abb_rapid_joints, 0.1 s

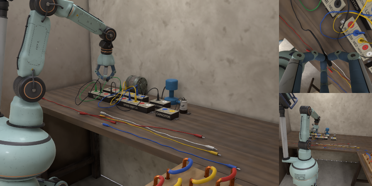R joints 14 -1 111 12 61 51, 378 -52 168, 1 14 -99, 34 -93 -12, 6, tips 0 -10 130, 11 8 132, -10 0 130. Torso joints 134. Base. Camera -760 -1315 560, 72 64 -26, 66 -75 -1
MoveAbsJ [13.5,-1.4,110.7,12.1,60.8,51.0], vmax, fine, tool0;
g_MoveTo 6.5;
Set_thumb [0.0,-9.9,130.2];
Set_index [11.2,8.3,131.9];
Set_middle [-9.8,0.0,130.3];
Set_torso [133.8];
Set_base [0.0,0.0,0.0];

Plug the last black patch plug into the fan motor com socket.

MoveAbsJ [8.6,-0.8,110.4,17.3,60.6,52.1], vmax, fine, tool0;
g_MoveTo 0.0;
Set_thumb [0.0,-4.9,126.7];
Set_index [-1.5,-0.9,122.7];
Set_middle [0.3,-0.7,123.7];
Set_base [0.0,0.1,0.0];
